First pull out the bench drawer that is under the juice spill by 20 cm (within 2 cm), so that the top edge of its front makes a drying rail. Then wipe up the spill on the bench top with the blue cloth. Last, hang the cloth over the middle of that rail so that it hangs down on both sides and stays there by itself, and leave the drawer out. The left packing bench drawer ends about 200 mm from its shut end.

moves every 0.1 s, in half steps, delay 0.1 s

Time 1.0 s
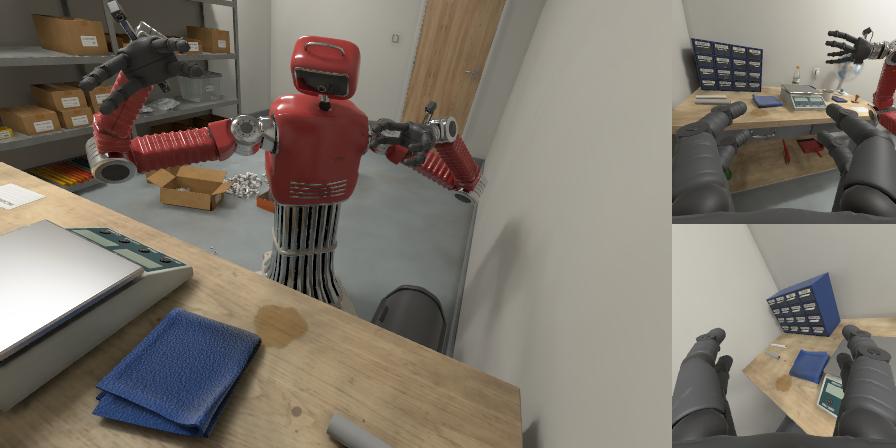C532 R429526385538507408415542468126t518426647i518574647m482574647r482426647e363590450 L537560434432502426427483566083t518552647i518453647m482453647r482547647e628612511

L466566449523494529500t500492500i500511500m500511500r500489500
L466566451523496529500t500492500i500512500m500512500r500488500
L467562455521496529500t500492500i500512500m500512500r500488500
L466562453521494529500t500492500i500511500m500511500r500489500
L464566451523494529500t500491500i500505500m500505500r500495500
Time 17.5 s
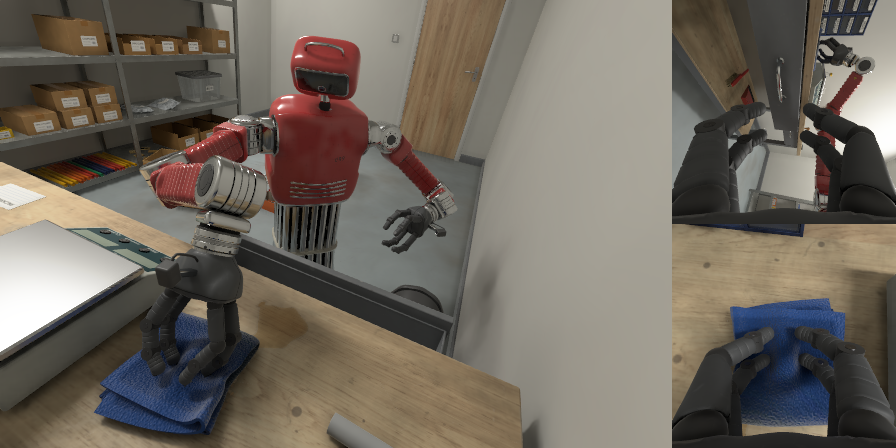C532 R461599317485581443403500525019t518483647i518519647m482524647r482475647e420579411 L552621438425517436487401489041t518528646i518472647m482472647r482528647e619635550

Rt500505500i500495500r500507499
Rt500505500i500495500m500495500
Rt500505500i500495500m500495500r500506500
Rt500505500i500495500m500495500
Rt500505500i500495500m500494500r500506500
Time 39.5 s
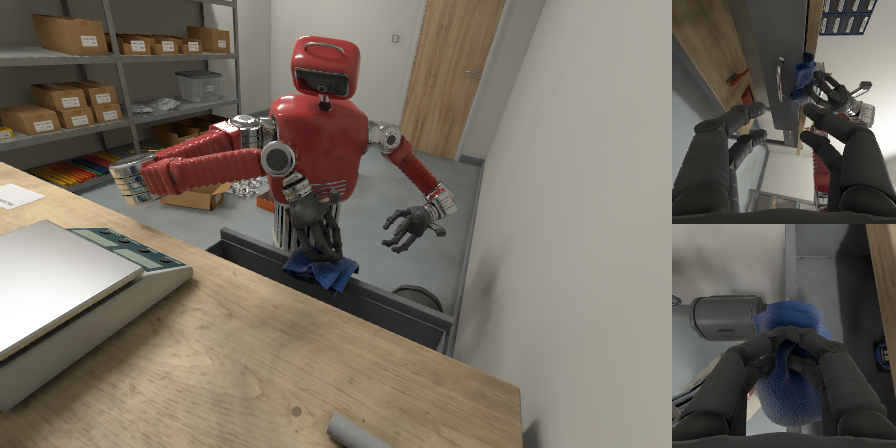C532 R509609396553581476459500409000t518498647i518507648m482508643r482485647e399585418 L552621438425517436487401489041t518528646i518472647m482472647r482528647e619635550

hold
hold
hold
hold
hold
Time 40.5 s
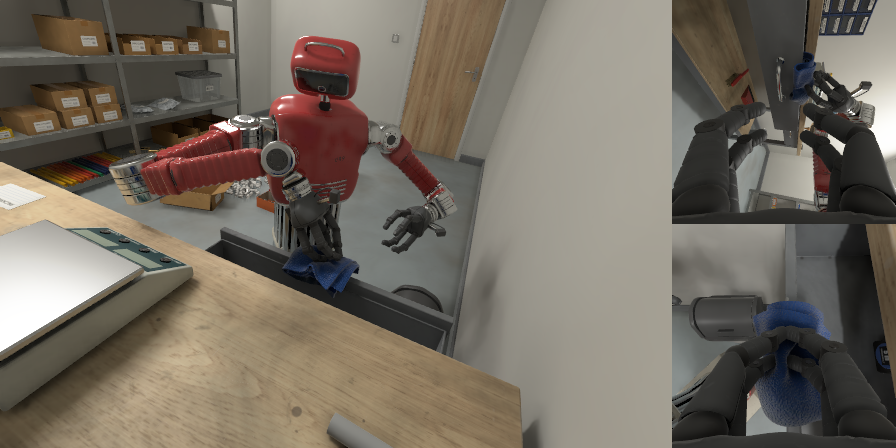C532 R509609396553581476460500409000t518498647i518507648m482508643r482485647e399585418 L552621438425517436487401489041t518528646i518472647m482472647r482528647e619635550

hold
hold
hold
hold
hold
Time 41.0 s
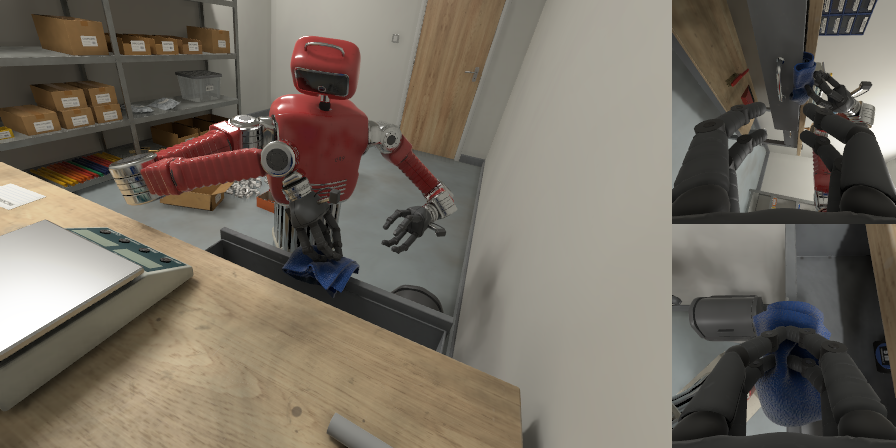C532 R509609396553581476460500409000t518498647i518507648m482508643r482485647e399585418 L552621438425517436487401489041t518528646i518472647m482472647r482528647e619635550

R497510496
R497502496
R497490494
R495474491
R494458489
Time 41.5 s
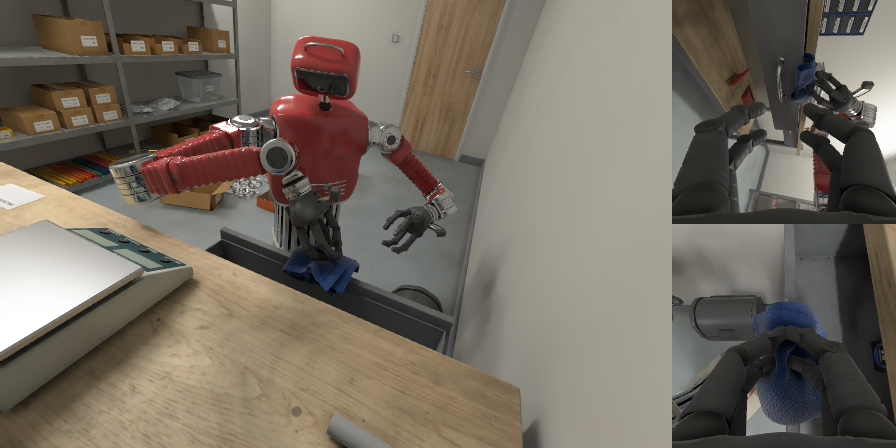C532 R508607395552582476459500409000t518498647i518507648m482509644r482486647e400584417 L552621438425517436487401489041t518528646i518472647m482472647r482528647e619635550

R492450487
R491448483
R488452476
R488452476
R491462481
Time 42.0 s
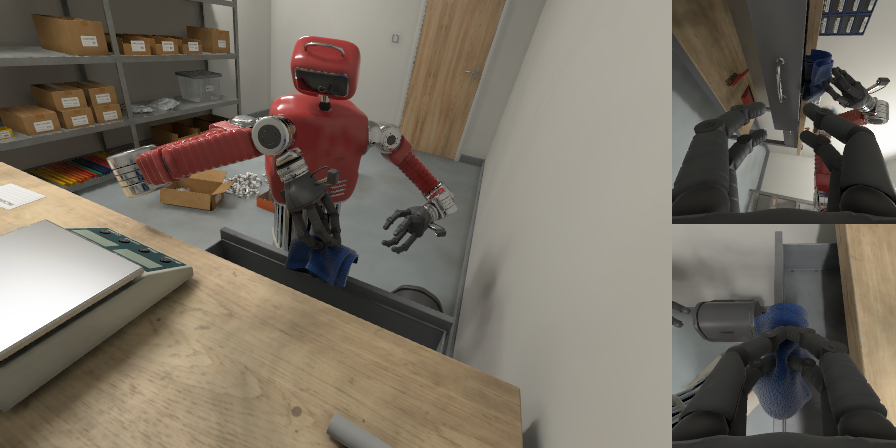C532 R505594390553582476459500409000t518498647i518507648m482509644r482486647e401579417 L552621438425517436487401489041t518528646i518472647m482472647r482528647e619635550

R494472487
R495486495
R498494500
hold
hold
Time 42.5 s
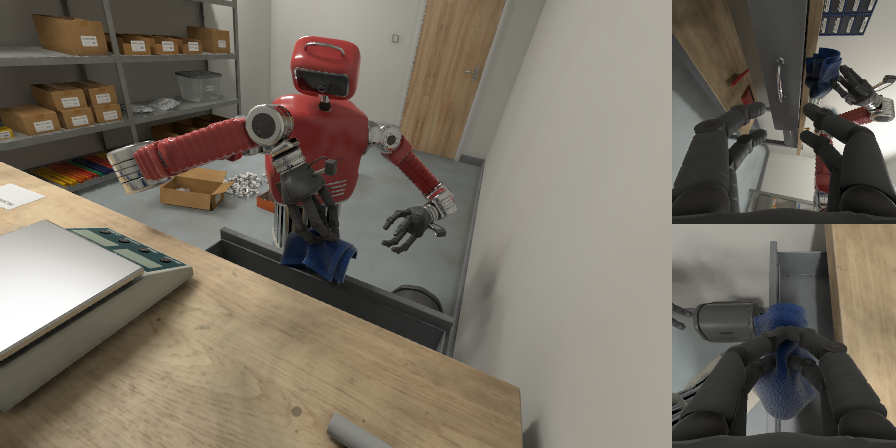C532 R505591388553582476459499409000t518498647i518507648m482509644r482486647e401577417 L552621438425517436487401489041t518528646i518472647m482472647r482528647e619635550

hold
hold
R500498500
hold
hold
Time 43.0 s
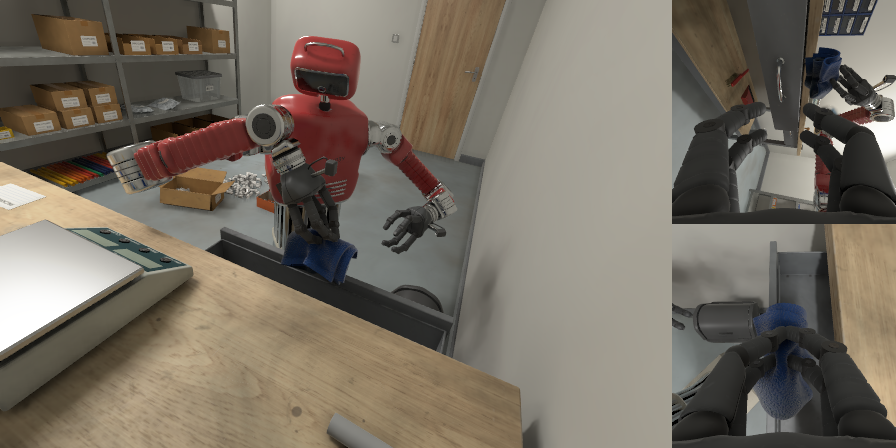C532 R505591387553582476459499409000t518498647i518507648m482509644r482486647e401577417 L552621438425517436487401489041t518528646i518472647m482472647r482528647e619635550

R498498502
hold
hold
hold
hold
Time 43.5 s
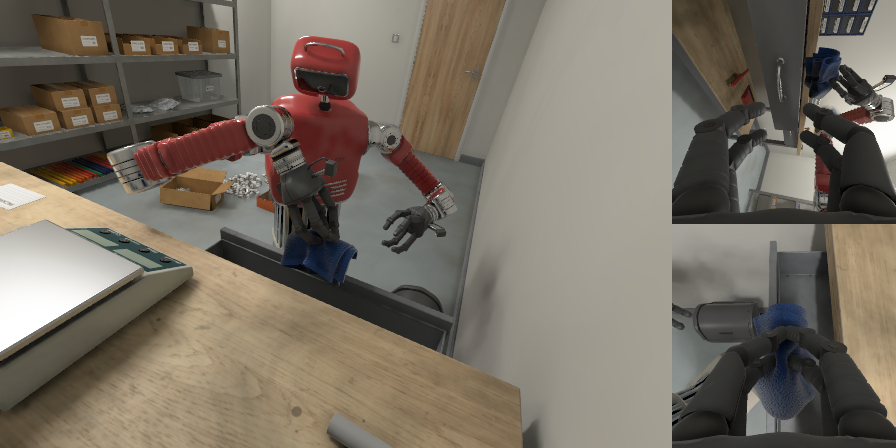C532 R505591387553582476459499409000t518498647i518507648m482509644r482486647e401578417 L552621438425517436487401489041t518528646i518472647m482472647r482528647e619635550

hold
hold
hold
hold
hold
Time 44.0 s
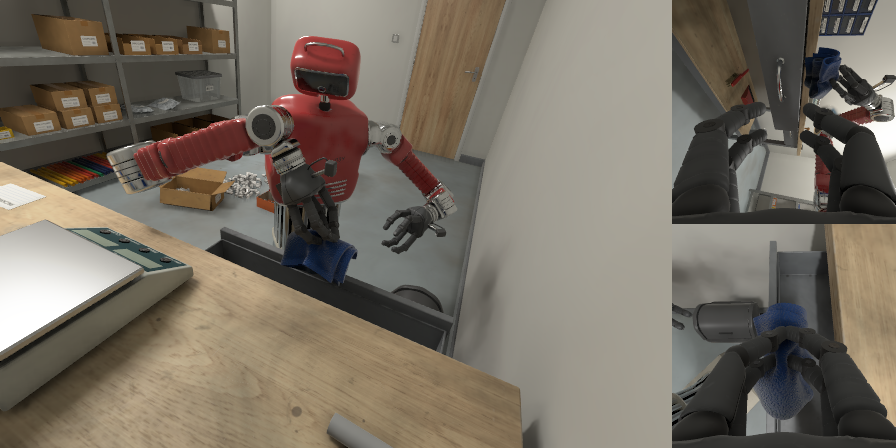C532 R505591387553582476459499409000t518498647i518507648m482509644r482486647e401578417 L552621438425517436487401489041t518528646i518472647m482472647r482528647e619635550

R501504504
R503512508
R504518516
R508520523
R510512527
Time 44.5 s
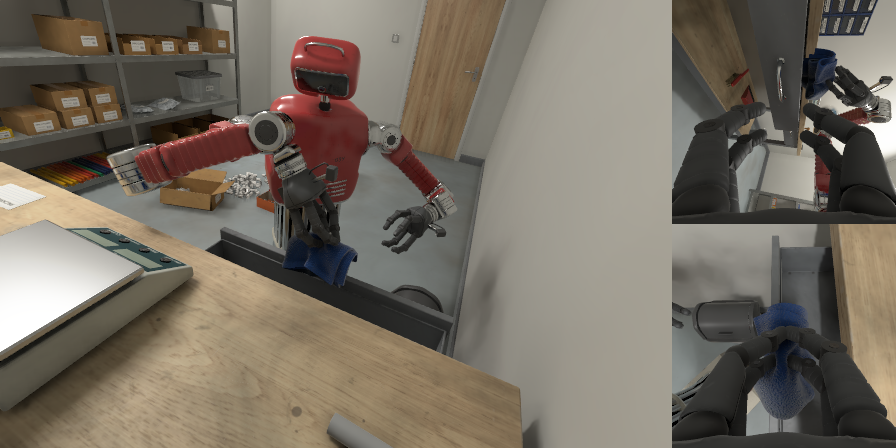C532 R506595390553582476459499409000t518498647i518507648m482509644r482486647e401579417 L552621438425517436487401489041t518528646i518472647m482472647r482528647e619635550

R513502530500500500500e506496497
R515498532e508490497
R515496532
R510498527
R507498521
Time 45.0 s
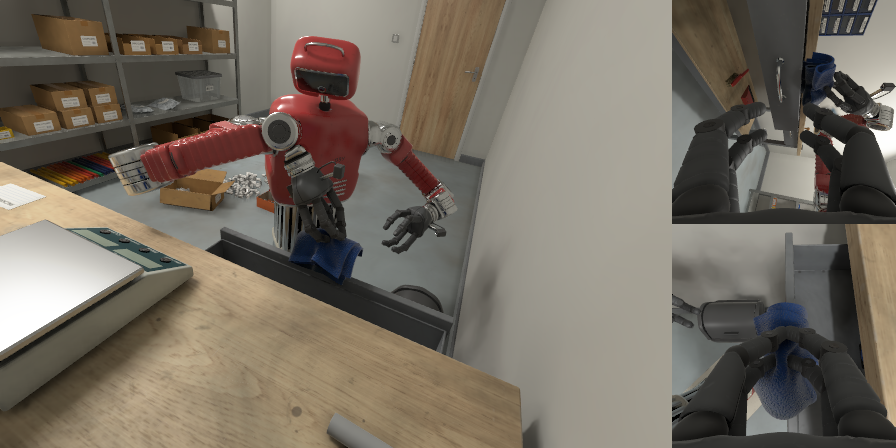C532 R509596398553582476459499409000t518498647i518507648m482509644r482486647e402578416 L552621438425517436487401489041t518528646i518472647m482472647r482528647e619635550

R504498514
hold
hold
hold
hold
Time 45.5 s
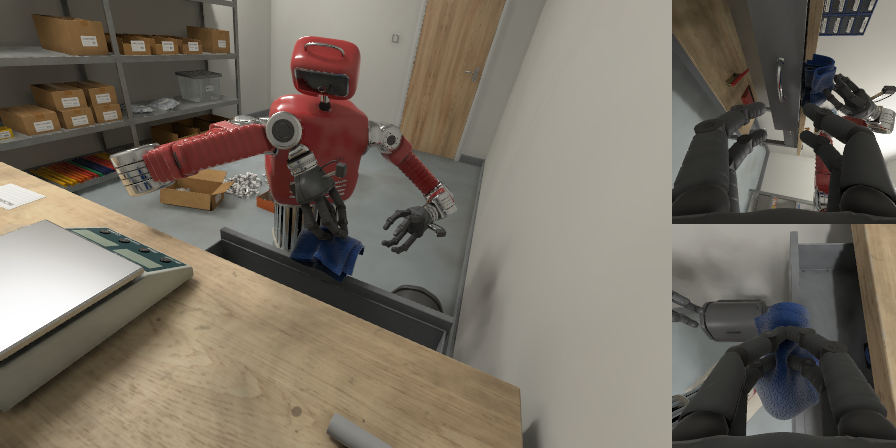C532 R510596400552582476459499409000t518498647i518507648m482509644r482486647e403578416 L552621438425517436487401489041t518528646i518472647m482472647r482528647e619635550

hold
hold
hold
hold
hold
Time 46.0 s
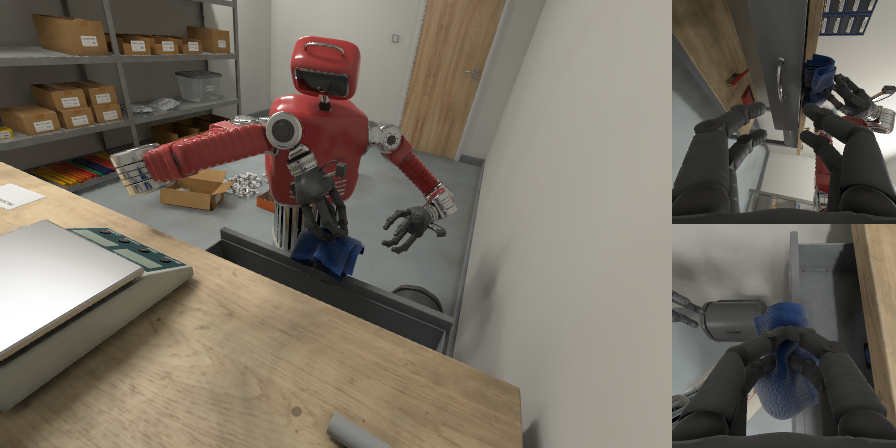C532 R510596399552582476459499409000t518498647i518507648m482509644r482486647e403578416 L552621438425517436487401489041t518528646i518472647m482472647r482528647e619635550

hold
hold
hold
hold
hold
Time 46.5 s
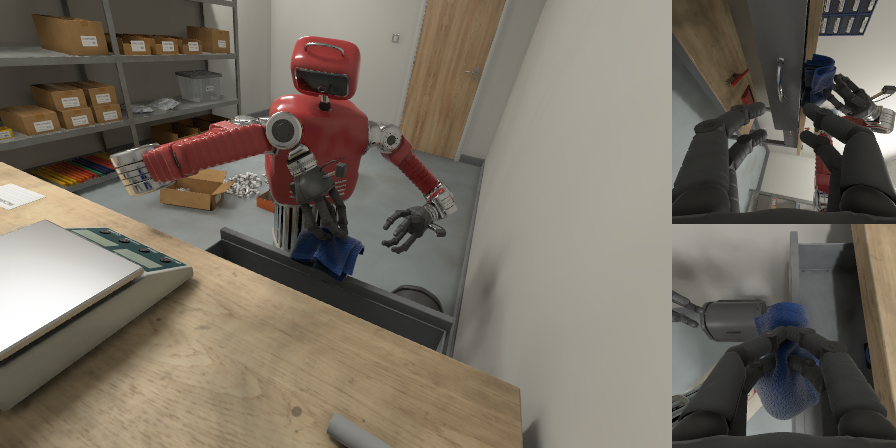C532 R510596399552582476459499409000t518498647i518507648m482509644r482486647e403578416 L552621438425517436487401489041t518528646i518472647m482472647r482528647e619635550

hold
hold
R497502496
R495508493
R494514489
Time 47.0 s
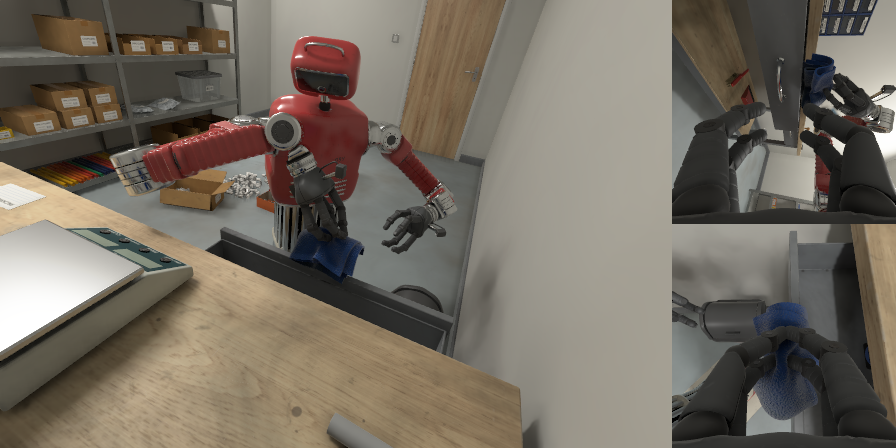C532 R509598398553582476459500409000t518498647i518507648m482509644r482486647e402579416 L552621438425517436487401489041t518528646i518472647m482472647r482528647e619635550

R494516487
R494518489
R495520491
R495522495
R498522500
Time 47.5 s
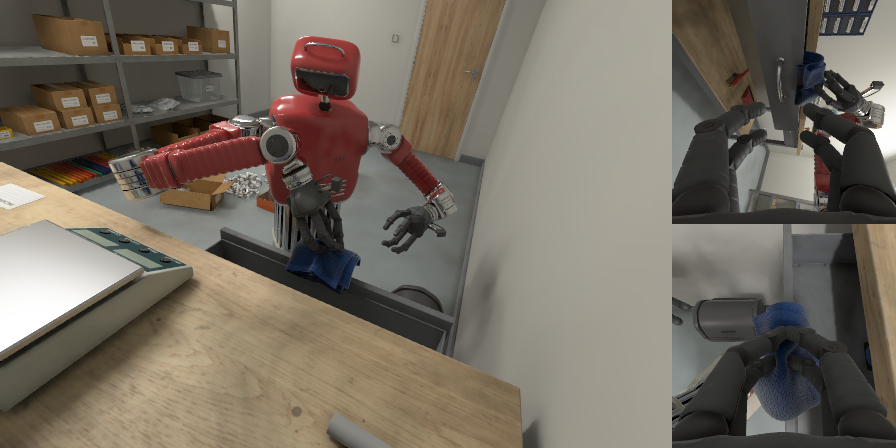C532 R508604395552582476459500409000t518498647i518507648m482509644r482486647e400582417 L552621438425517436487401489041t518528646i518472647m482472647r482528647e619635550

R501524504
R501524504
R499520504
R498514502
R500506502
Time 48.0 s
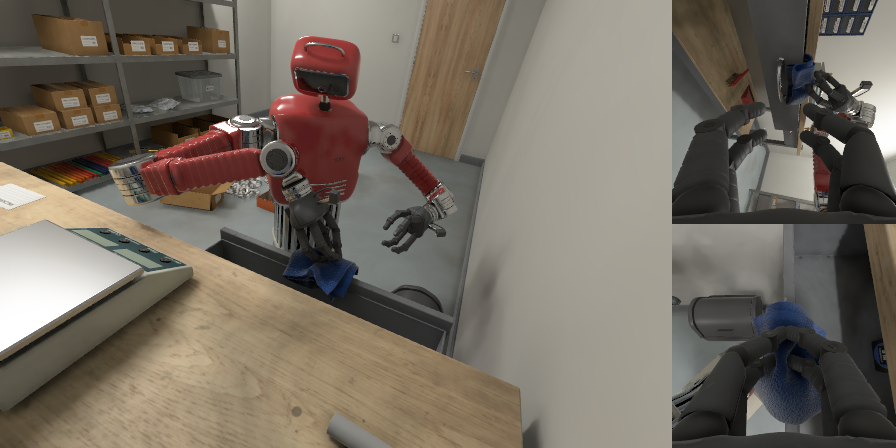C532 R508610396553582476459499409000t518498647i518507648m482508644r482486647e399585418 L552621438425517436487401489041t518528646i518472647m482472647r482528647e619635550

hold
hold
hold
hold
hold
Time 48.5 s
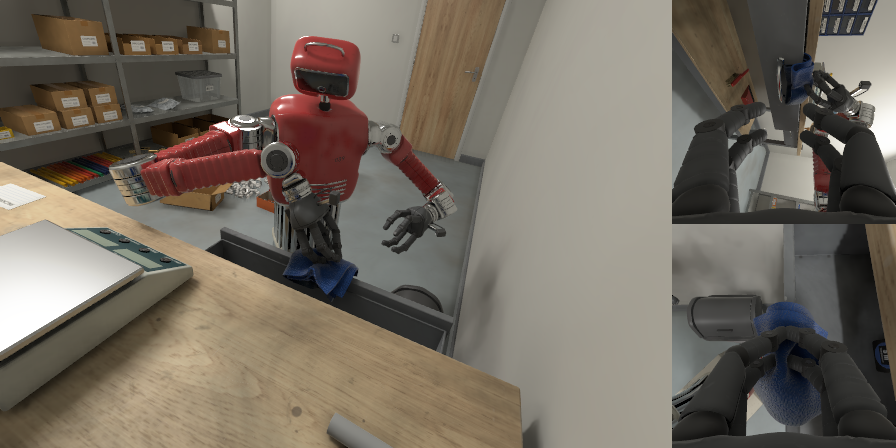C532 R508610396552582476459499409000t518498647i518507648m482508644r482486647e399585418 L552621438425517436487401489041t518528646i518472647m482472647r482528647e619635550

R500498500
hold
hold
R500498502
hold
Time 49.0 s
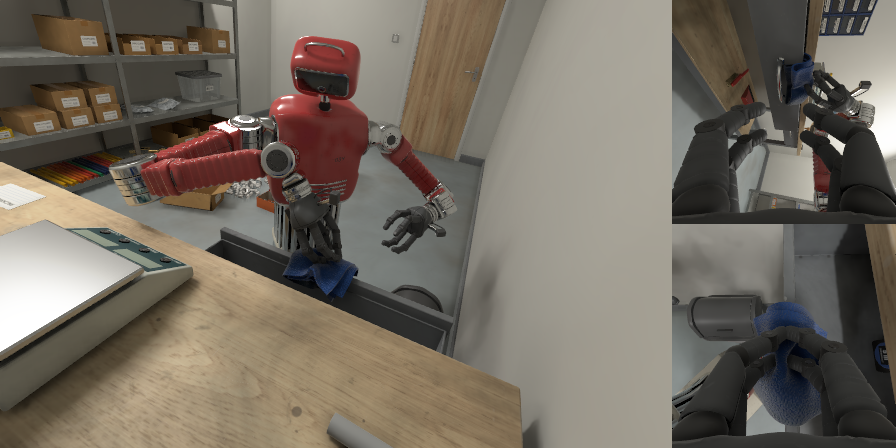C532 R508610396552582476459499409000t518498647i518507648m482508644r482486647e399585418 L552621438425517436487401489041t518528646i518472647m482472647r482528647e619635550

Rt500517488i500471480m500479488r500529484
Rt500491498i500499495m500503499r500504496
Rt500473500i500526499m500525503r500481500
Rt500469501i500532501m500530503r500476500
Rt500474501m500530503r500476500
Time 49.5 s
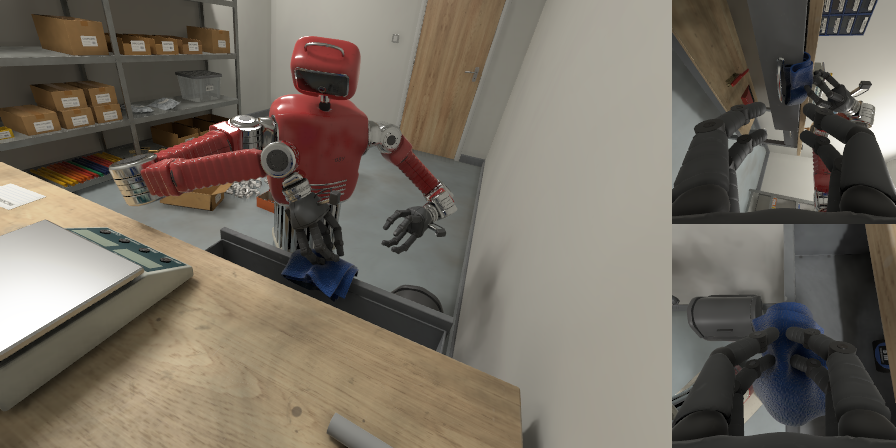C532 R508610396552582476459499409034t518474647i518525647m482526646r482472647e399585418 L552621438425517436487401489041t518528646i518472647m482472647r482528647e619635550

Rm500522500r500488500
Rm500511500r500497500
Rm500499500r500501500
R496488503m500493500
R494476503r500501500
